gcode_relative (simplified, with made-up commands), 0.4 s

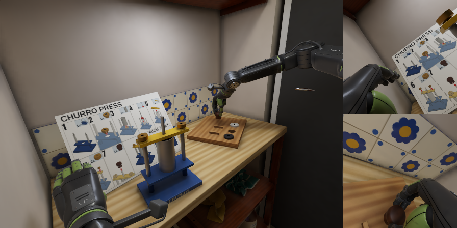R 569 -404 98, 1 0 -100, 82 -57 1, 29, tips 15 23 124, 25 67 125, 7 68 126, -10 42 56, -22 42 51. L 511 317 132, 76 -14 -64, -63 11 -77, 96, tips 15 12 123, 21 -106 124, 4 -106 125, -13 -107 122, -28 -104 102. Base. Camera 143 383 407, 68 -66 -32, -72 -69 -9

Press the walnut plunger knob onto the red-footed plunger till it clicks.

T1 G91 G1 X-15.8 Y87.4 Z40.5 A-0.1 B0.2 C3.4 S14.1
T2 G91 G1 X-0.1 Y0.5 Z-0.1
